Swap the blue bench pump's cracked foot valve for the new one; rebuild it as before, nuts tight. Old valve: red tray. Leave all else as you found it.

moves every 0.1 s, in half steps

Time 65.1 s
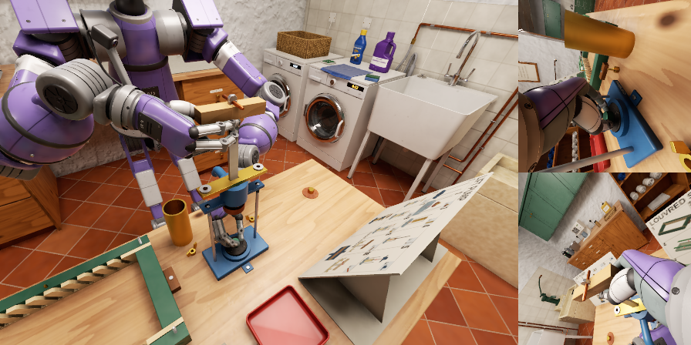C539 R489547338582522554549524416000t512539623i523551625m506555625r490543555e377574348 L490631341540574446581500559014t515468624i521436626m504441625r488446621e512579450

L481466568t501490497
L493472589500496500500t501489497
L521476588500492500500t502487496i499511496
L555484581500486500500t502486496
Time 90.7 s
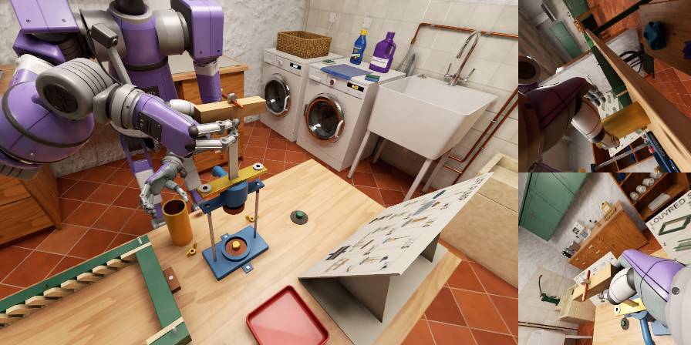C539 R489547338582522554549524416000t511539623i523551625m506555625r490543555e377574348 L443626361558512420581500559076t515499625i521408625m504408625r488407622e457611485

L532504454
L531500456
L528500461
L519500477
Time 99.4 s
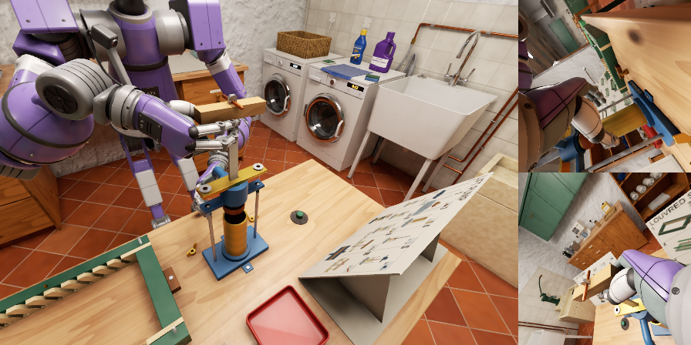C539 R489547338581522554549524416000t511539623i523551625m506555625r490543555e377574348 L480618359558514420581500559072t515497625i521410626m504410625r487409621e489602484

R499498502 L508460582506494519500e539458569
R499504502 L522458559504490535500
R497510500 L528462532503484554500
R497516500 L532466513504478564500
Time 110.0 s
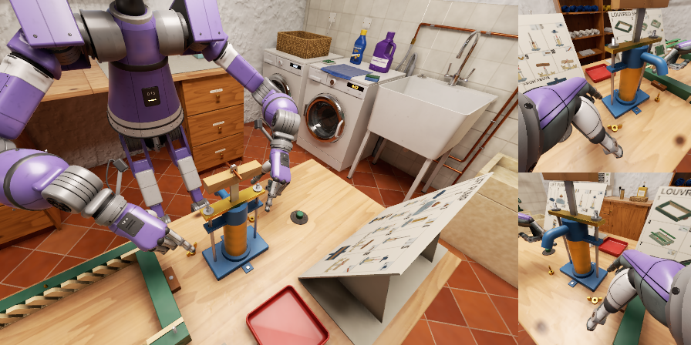C539 R455619334531587539578500437071t515488623i515606624m506543577r490540566e350579356 L506620372453587482464500593072t515512623i516395624m506457575r490460566e511585477

hold
Rm500500499
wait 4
R504512498500494500500t500505502i500495502 L499512494500506500500t500489502i500505502
R510526497500488500500t500511502i500489502 L500526490500512500500t500483502i500511502
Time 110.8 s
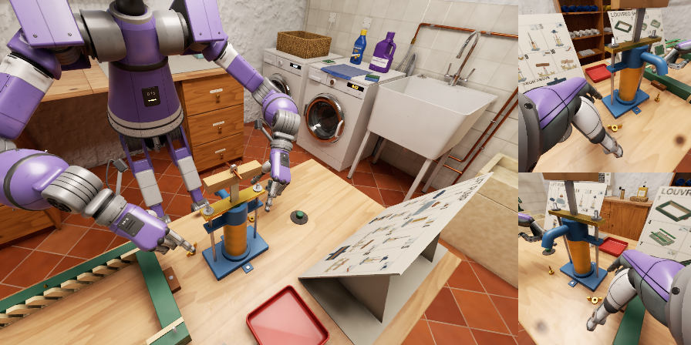C539 R455620334531587539579500438070t515489623i515605624m506544574r490540566e350579356 L506620372453587483466500594068t515510623i516396624m506457575r490460566e511585477

R512534496500484500500t500511501i500488501 L499532487500516500500t500484501i500511501
R511532495500484500500t500512500i500488500 L501530488500516500500t500489500i500512500
R510530497500482500500t500509500i500489500 L501530488500516500500t499489500i499510500
R510528497500484500500t500510500i500488500 L500530490500514500500t499486500i499511500
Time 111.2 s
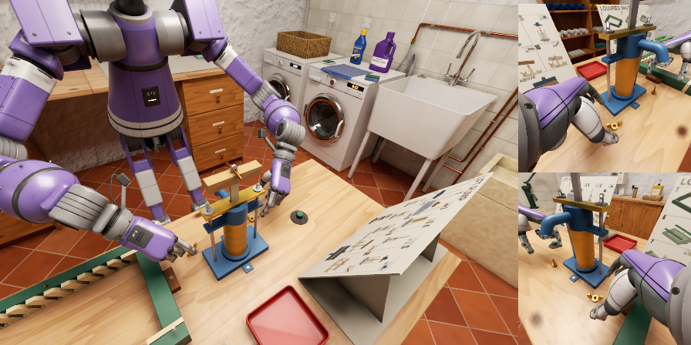C539 R457627334526586543585500448047t515504625i515588625m506544574r490540566e356581355 L506627369451586488477500597042t515491625i515412626m506457575r490460566e510586472

R507518497t500511500i500488500 L500518493500510500500t500487500i500511500
Rt500510500i500488500 Lt500490500i500510500
R500500500498500499500t500509500i500489500 L500500500t500493500i500512500
Rt500509500i500495500 Lt500499499i500504499m500500499
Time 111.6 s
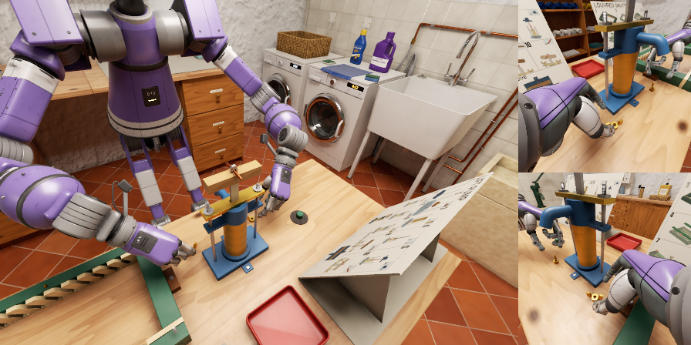C539 R458629333525586544587500451027t515516625i515572626m506543574r490540566e358582356 L506629368451586491481500598021t515477625i515426626m506457575r490460566e510587469

Rt500509500i500496500 Lt501491498i501511498m500500497r500500498
Rt501509498i501488497m500500499 Lt501500500i500502500m500499500r500501500
Rt500501500i500498500m500500501 Lt501494499i501508499m500500499r500500499
R500504500t500505499i500496499m500501500 L500504500t499502501i499499501m500500502r500500501
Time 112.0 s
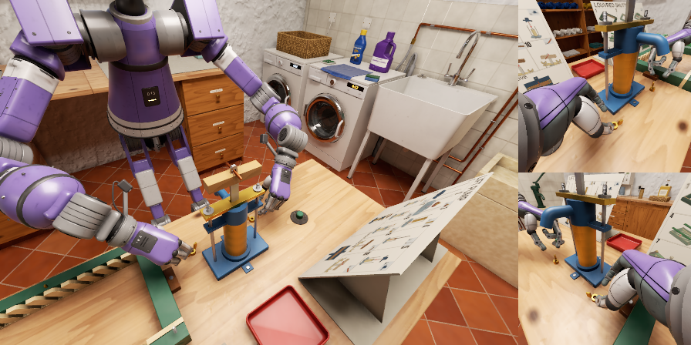C539 R458629333525587544587499451013t516526624i516564624m506543574r490540566e358582356 L506629368451586490481500598013t515473624i516433625m506456573r490460565e510587469

R503516502500502500500t499499500i499504501m500500501 L496516499500494500500t500496499i500504499m500500501
R507530507500506500500 L493530500500490500500t499503501i499498501
R505536506 L493534500500490500500
R503532502 L497532500t500503501
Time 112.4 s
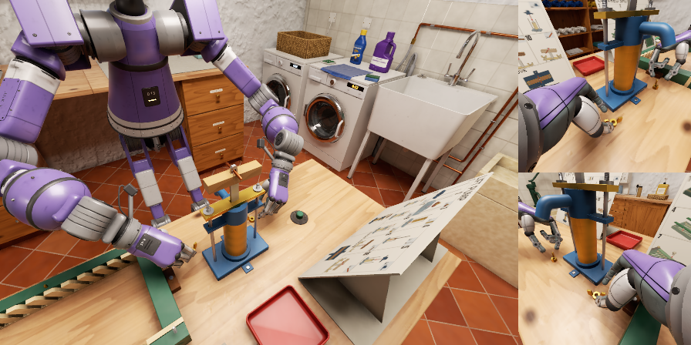C539 R459633334526587543586500449015t515526624i515567625m506543575r490540566e359584357 L505633368451586488477500597013t515472624i515433625m506457574r490460566e508589470

R502530501i500501500 L498530499
R502526501 L498528499
R498516499 L500516500
hold
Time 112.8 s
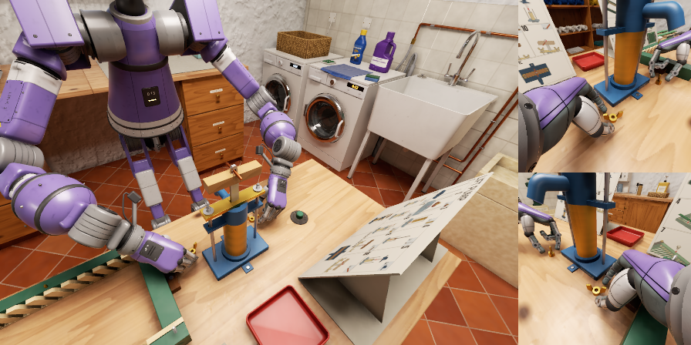C539 R459639334526587543586499449016t515525624i515568625m506543575r490540566e360586358 L505639368451586488475500597015t515474625i515432626m506457574r490460566e506590470

R500500500
hold
Rt500501500i500498500 Lt500496500i500505500
Rt500504500i500496500 Lt500494500i500507500
Ri500496500 Lt500494500i500507500
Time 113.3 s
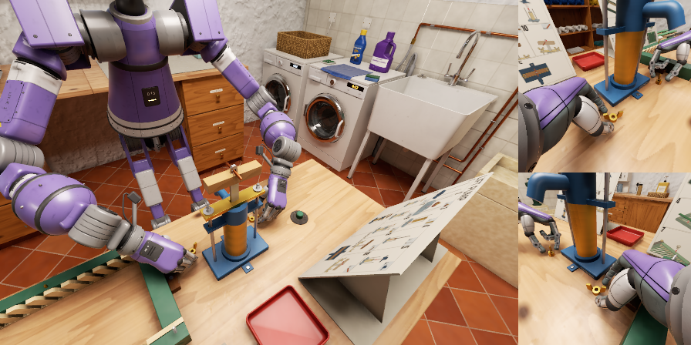C539 R459639334526587543586499449013t515527624i515566625m506543575r490540566e360586358 L505639368451586488475500597010t515471625i515436626m506457574r490460566e506590470

Ri500496500 Lt500495500i501508500
Rt500503500i500495500 Lt500495500i501507500
Ri500495500 Lt500495500i501508500
Rt500503500i500495500 Lt500495500i501507499
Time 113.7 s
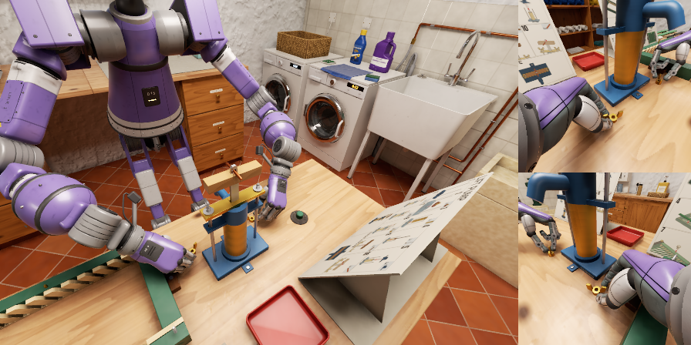C539 R459639334526587543586499449007t515531624i515561625m506543575r490540566e360586358 L505639368451586488475500597000t515465625i516445626m506457574r490460566e506590470

Rt500503500i501495500 Lt500495500
Rt500503500i501495500 Lt500498499
Rt500503500i501495500 Lt500493497i501508497m500500499r500500499
Rt500503501i500495500 Lt501488495i502513495m500500497r500500497
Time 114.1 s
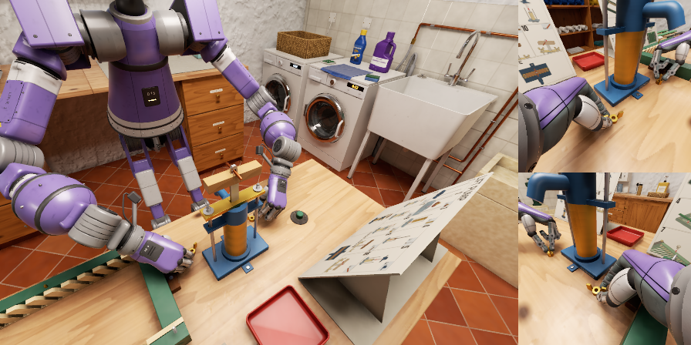C539 R459639334526587543586499449000t515534624i517555626m506543575r490540566e360586358 L505639368451586488475500597000t515463625i517448626m506457574r490460566e506590470

Rt500503501i500496500 Lt502485495i503515494
Rt500504500 Lm500500497r500500497
Lm500500497r500500497
Rt500507498i501492498m500500499 Lm500500497
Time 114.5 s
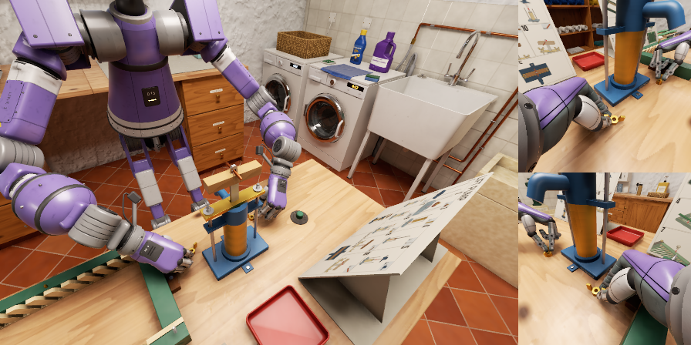C539 R459639334526587543586499449000t515536625i516553626m506543575r490540566e360586358 L505639368451586488475500597000t515461624i520448626m506456570r490460562e506590470

Rt501511496i502487495m500500497r500500497 Lm500500497r500500497
Rt501515494i503483493
Rt502516494i503487495m500500497r500500497 Lt503487495m500500497r500499497
Ri501490496m500500497r500500497
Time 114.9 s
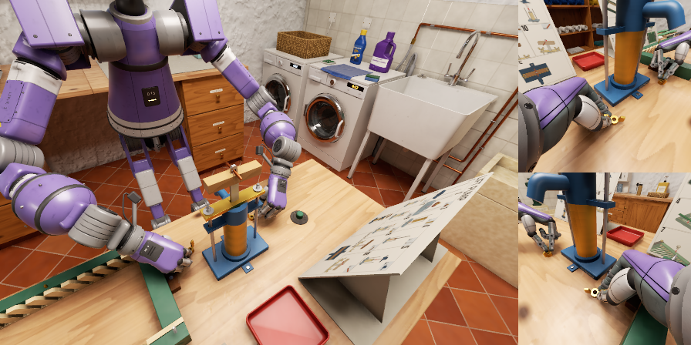C539 R459639334526587543586499449000t514535625i520547624m506543571r490540563e360586358 L505639368451586488475500597000t515461624i520448626m506456566r490459558e506590470

Rm500500497 Lm501500497r500499498
Rm500500497r500500497
R500498500 L500498500t503487495m500499498r500499499
R500478500t505517494m500500497r500501497 L500478500
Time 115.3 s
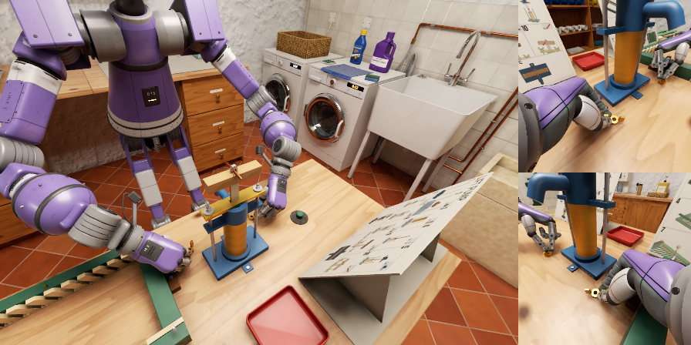C539 R459639334526587543586499449000t514535625i517548624m506543568r490540559e360586358 L505639368451586488475500597000t515461624i520448626m507456563r490458556e506590470

R501454498 L501454498
R501436496500504500500m500500497r500501498 L502436497500496500500t504487495i499515493r500499500
R502430494502510501500e486472482 L505430493500490500500
R505418489502520501500 L511418491500482500500
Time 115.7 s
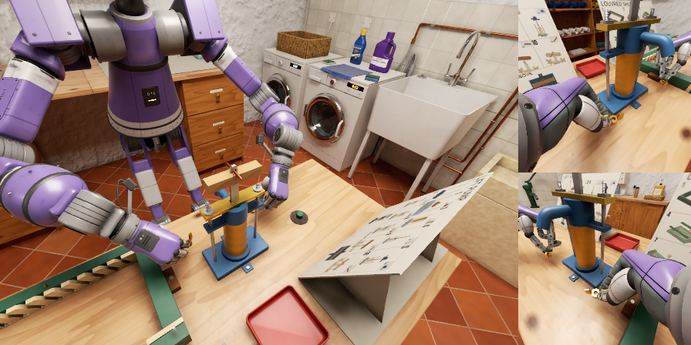C539 R459627334527587542584500446000t514535624i517548624m506543564r490542557e357582356 L506628368452587486472500596000t516462624i517449625m506455563r490457556e509587471

R508406481500530500500i502491496m500501499r500502499 L515408486500472500500t505486495i503513495
R508400479500536500500 L518400486500466500500
R509398480500536500500 L516398484500466500500
R509400480500536500500 L517398483500466500500t503486495i500515494
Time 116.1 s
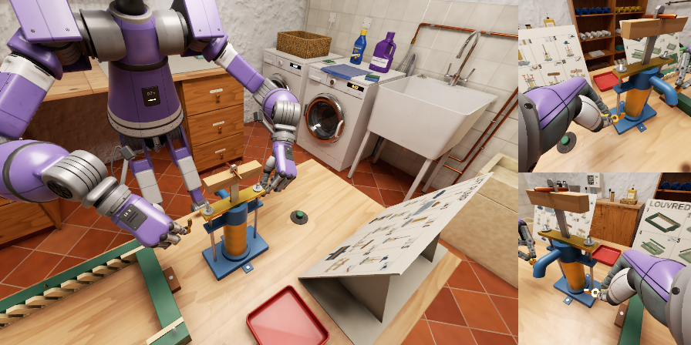C539 R461607330536587535570500428000t514535624i518548625m506544563r490544556e356577352 L509608364456587476452500588000t517462624i520448626m506455563r490457556e513583471

R511400478500536500500 L518400481500466500500e518474471
R514406480500532500500 L514406480500470500500e518474464
R519416484500528500500t506517494m500501499 L508416479500474500500
R527440492500516500500 L499438470502484501500i503514494
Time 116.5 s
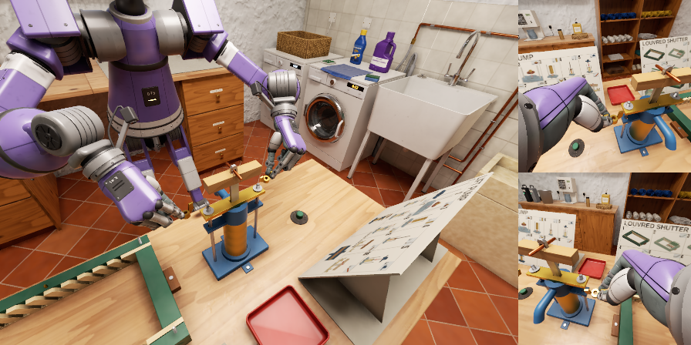C539 R464588325543587525551500414000t515535624i518548625m506545563r490544555e361573349 L512589360463587467434500575000t517462624i517448626m506455563r490457556e516578464

R534456497500506500500 L494456467
R526478499 L492480477500500500500
L497492490
hold
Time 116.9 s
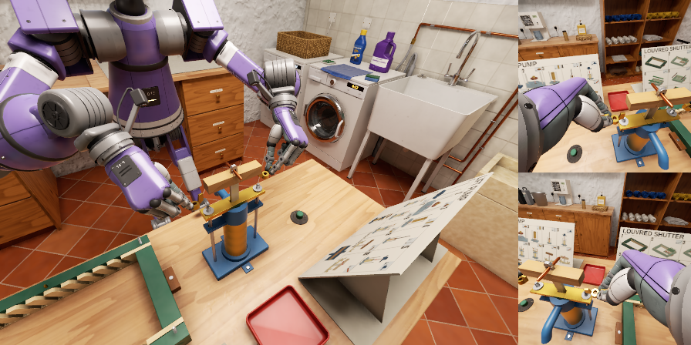C539 R469582325544587524549500413000t515535625i518548625m506545563r490544555e367571347 L511583355463587466432500573000t517462624i520448626m506455563r490457556e516577457

hold
hold
hold
hold
R517502504 L490502486
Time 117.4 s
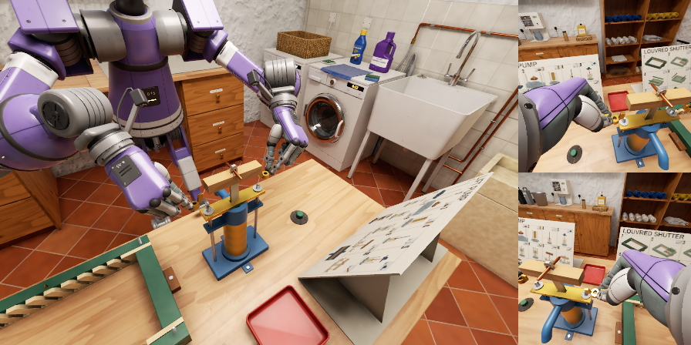C539 R469582325544587524549500413000t515535625i518548625m506545563r490544555e367571347 L511583355463587466432500573000t517462624i520448626m506455563r490457556e516577457

R530504509t506518494i500492497 L481504474
R532504510 L480504473
R520502509 L484504484
R510506507 L490506493
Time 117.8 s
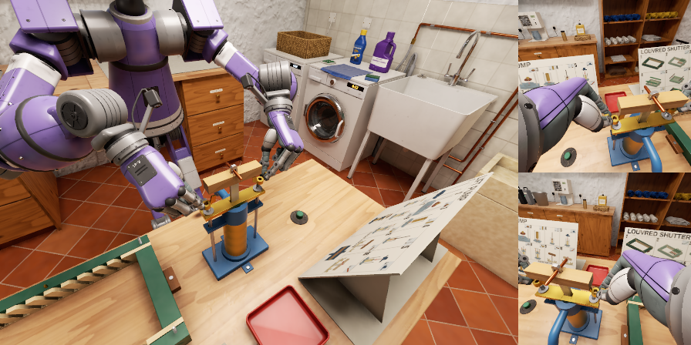C539 R475583326544587524549500413000t517537624i517550625m506545563r490544555e372572347 L508583351463587466432500573000t517462624i520448626m506455563r490457556e514577452

R502512504 L497512498
R500516500 L500516500i499515493
R500516500 L500516500
R500510500 L502510501t504486495i502514494
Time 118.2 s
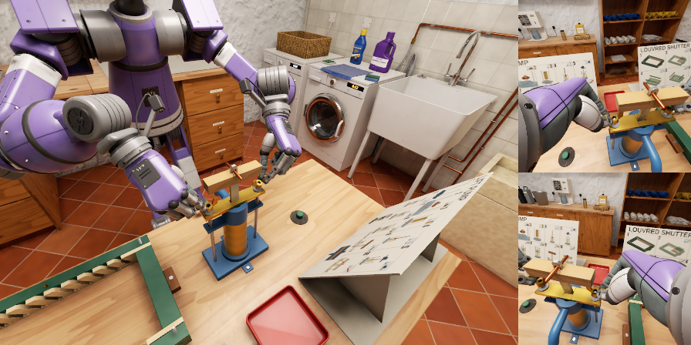C539 R475586327544587524549500413000t517537624i517550625m506545563r490544555e372573348 L507586351463587466432500573000t517462624i517449625m506455563r490457556e514578453

L502506501i503513495
hold
Lt502486495i500514494
Rt503513496i502492497 Lt501489497i499512495
Rt501504499i500497499 Lt500496499i498504498
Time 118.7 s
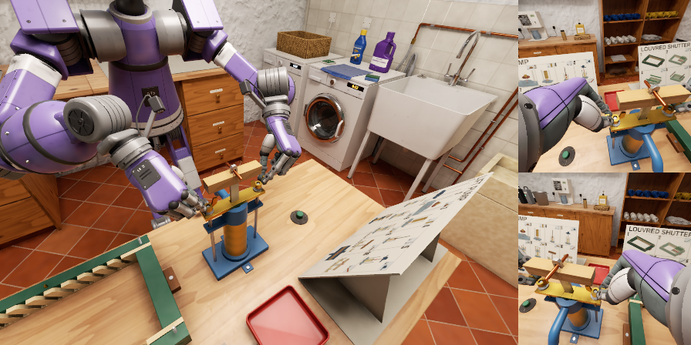C539 R475586327544587524549500413000t517536624i517550625m506545563r490544555e372573348 L507587351463587466432500573000t519463624i521449626m506455563r490457556e514579453

Rt500499500i500501500 Lt499500500i500499500
Rt500499500i499502501 Lt500501500i500498500
Rt500499500i499503501 Lt501501499i501498500
R500502500t500499500i499503501 Lt500502499i500498500
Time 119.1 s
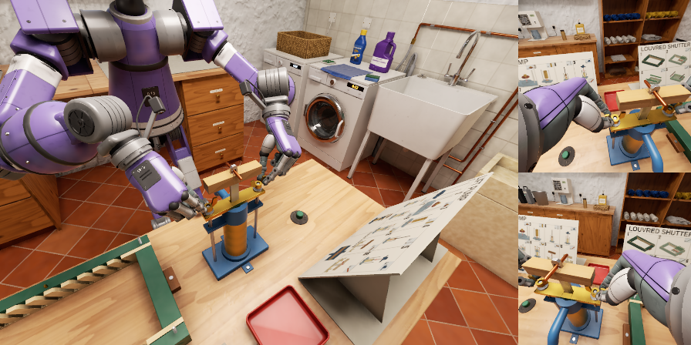C539 R475586327544587524549500413000t516534625i517552626m506545563r490544555e372573348 L507587351463587466432500573000t518465624i520447625m506455563r490457556e514579453

Rt500495499i499506500m500499502r500499502 Lt500505499i500493500m500500502r500501501
Rt499489499i498514500m500499505r500499505 Lt498512500i498487500m500501506r500501505
Rt499486499i498521500m500500506r500499505 Lt497515500i497483500r500501505
Rt499484500i499519499m500501505r500499505 Lt498514501i497484500m500500506r500501505
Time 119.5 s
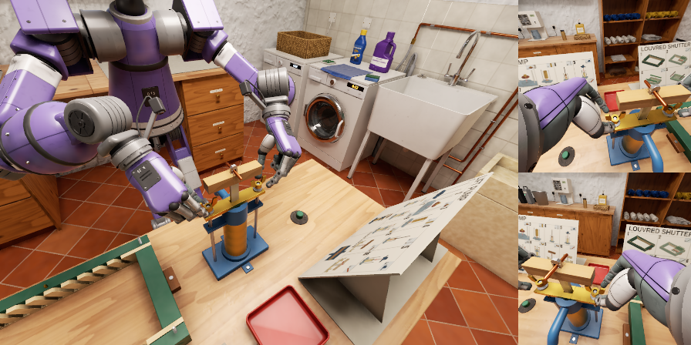C539 R475586327544587524549500413016t516524624i515564627m506544567r490542560e372573348 L507587351463587466432500573016t517476624i518434625m506456568r490458560e514579453

Rt500490500i500512499m500501504r500499505 Lt498507500i497490500m500500506r500501505
Rt500497500m500500502r500498504 Lr500501504
Rt500502500m500500502r500499503 Lr500501503
Rm500498503 Lm500500501
hold
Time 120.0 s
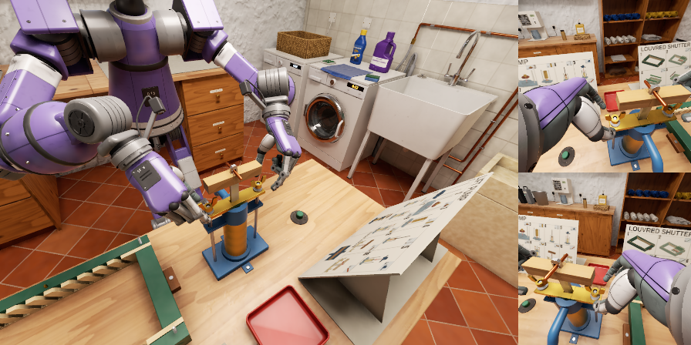C539 R475586327544587524549500413029t515517624i515576626m506544573r490540566e372573348 L507587351463587466432500573028t515483624i515424625m506456574r490460566e514579453

Rm500499502
R500502500496498495500 L500498500494502498500
R497508505476486471500e446522518 L497494508465514487500
R490512510460474449500 L493488517440526477500
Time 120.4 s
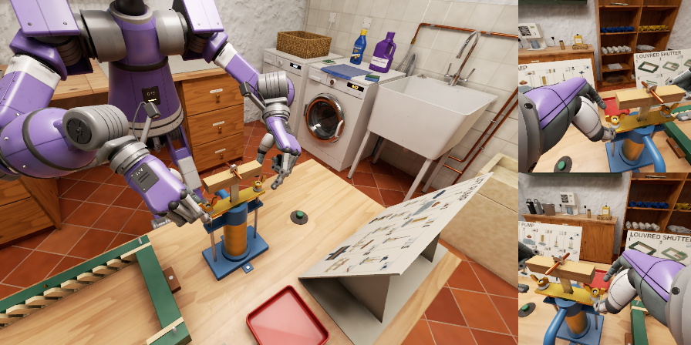C539 R475587327553583519553485417028t515517624i515576626m506543574r490541566e368575349 L507586351466583456437515576028t515483624i515424625m506457574r490460566e513580457

R488508514467478460500 L483482524452522481500
R494500508 L471480526477510491500
R500498503496498495500 L461490531
R500502503 L450506536
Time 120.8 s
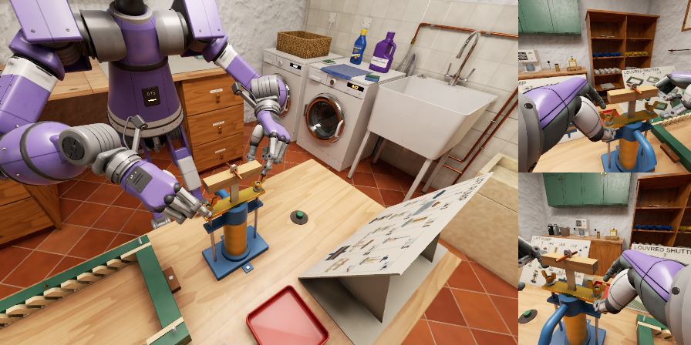C539 R474588328562577514556469423028t515517624i515576626m506543574r490541566e359579353 L501583357467577445444531577028t515483624i515424625m506457574r490460566e511585470

R497498508 L454520526
R495498511 L470532511
R491500513 L503526502
R487502515 L531510505
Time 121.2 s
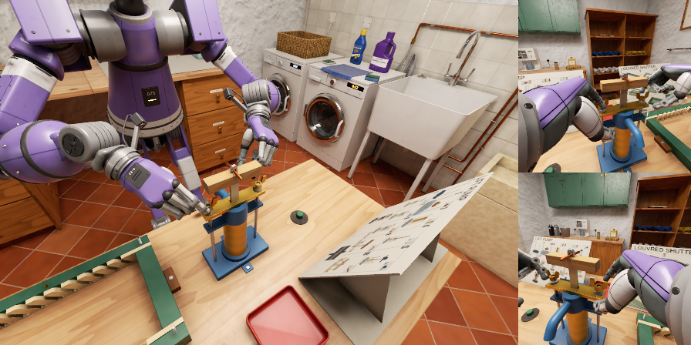C539 R473587331562577514556468423028t515517624i515576626m506543574r490541566e358580354 L498587359467577445444531577028t515483624i515424625m506457574r490460566e508588473

R476502520 L544500497
R468500524 L540500485
R473500535 L526500467
R488500545i501495499 L510500458i499497500e502496460
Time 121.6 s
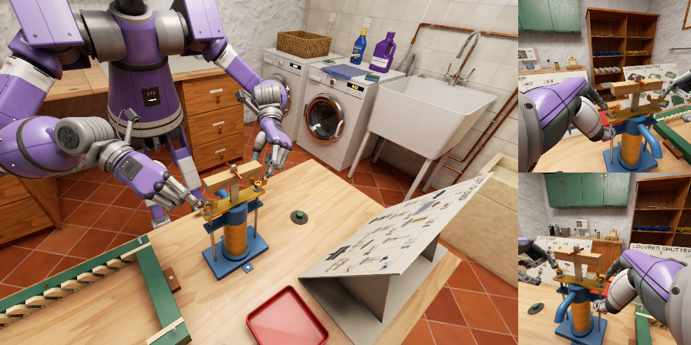C539 R467587336562577514556468423030t515517624i514581626m506543574r490541566e352580356 L504588355467577445444531577025t515483624i516429625m506457574r490460566e511586472

R514500542i501494499 L486500461i499494500
R532498528i501494499 L473496473i499492501
R522484501i501494500 L481484499
R500470473 L498472523i500497500
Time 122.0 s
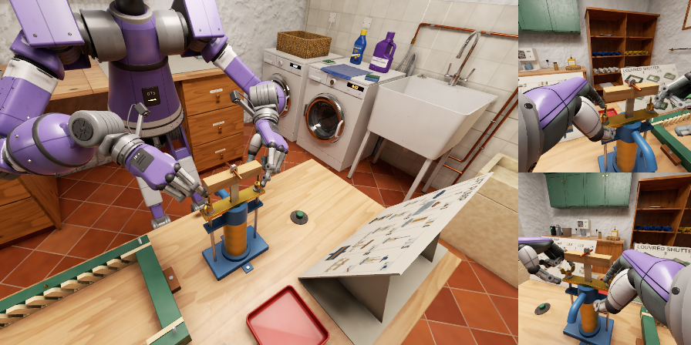C539 R471585339562577514556469423027t515517624i515573625m506543574r490541566e356583357 L501585352467577445444531577029t515483624i514421626m506456574r490460566e510586466

R506474457 L490476542
R527494458i500502500 L470494542i500502500
R536516474i500503500 L467516526
R527530490 L477532508i500503500
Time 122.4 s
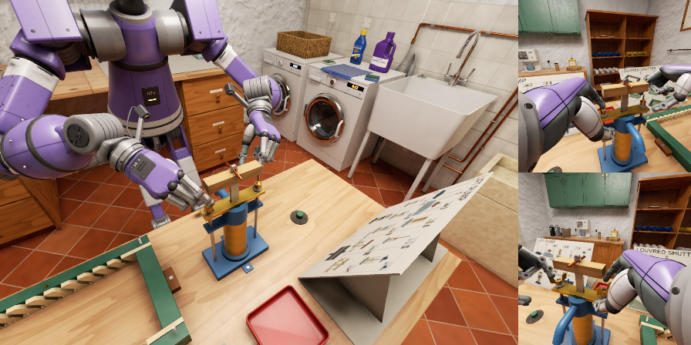C539 R476585333562577514556469423028t515517624i515575625m506543574r490541566e360580354 L497585359467577445444531577029t515483624i515423625m506456574r490460566e510586472

R496526495500500500500 L502526504
R469510495 L530510506
R454500502 L544502500
R460500515i499499500e455490505 L543502484
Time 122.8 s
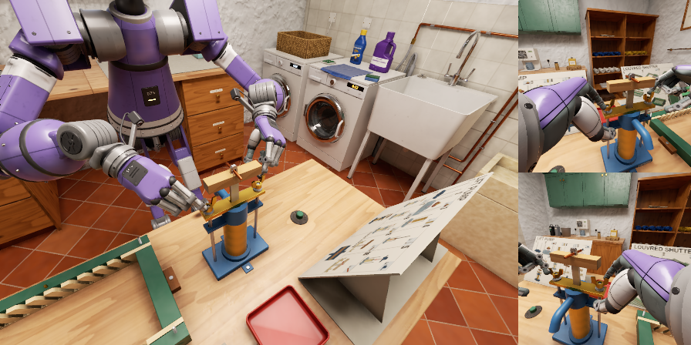C539 R470587333562577514556469423030t515517624i515580625m506543574r490541566e356580355 L502588359467577445444531577027t515483624i515426625m506456574r490460566e510586475

R473500535e467498508 L529500466i499497500
R489500546i500494500 L510498458
R513500544i501493500 L486498461i499494501
R532498528i501493500 L471496475i500493501
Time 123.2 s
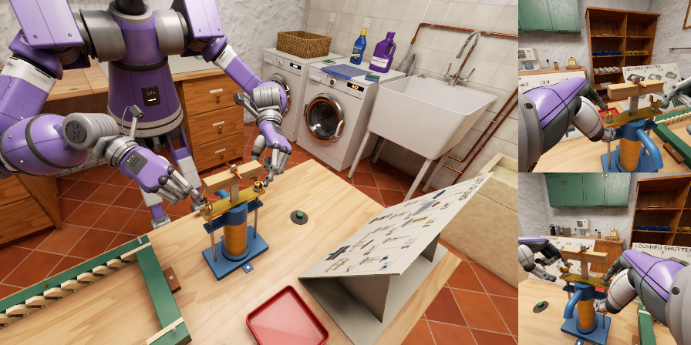C539 R469587340562577514556469423029t515517624i514577625m506543574r490541566e353582357 L503588352467577445444531577028t515483624i514424625m506456574r490460566e510586468

R520484499i502493500 L483484500i500495500
R499472474i501497500 L498472523i501497500
R506476457i501500500 L491476540i501500500
R527494458i500503500 L470494542i500502500
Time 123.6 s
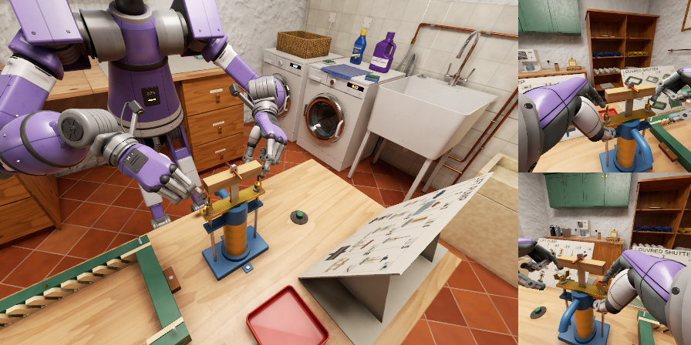C539 R472583335562577514556469423026t515517624i516573625m506543574r490541566e356580355 L500583357467577445444531577030t515483624i515421625m506456574r490460566e511585470

R536516474 L467516526i500503500e493510524
R527530490 L477530508e488512514
R496524495 L505524503e498502513
R469508495 L530510506e510488517
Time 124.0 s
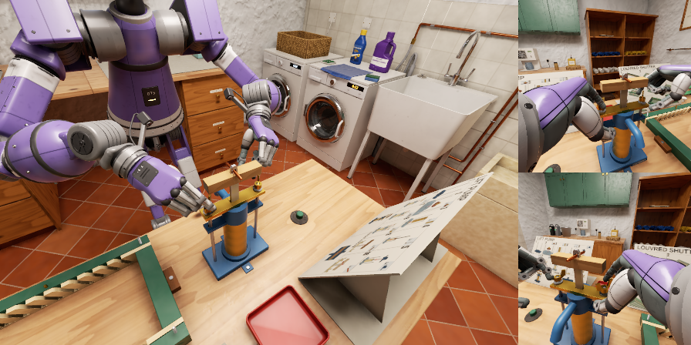C539 R474587332562577514556469423028t515517624i516576625m506543574r490541566e360581354 L497587359467577445444531577028t515483624i516424625m506456574r490460566e509587474

R456502503 L543504499
R458500517i499499500 L543502484
R471500534 L529500466
R488500545i500495499 L510500458i499497500
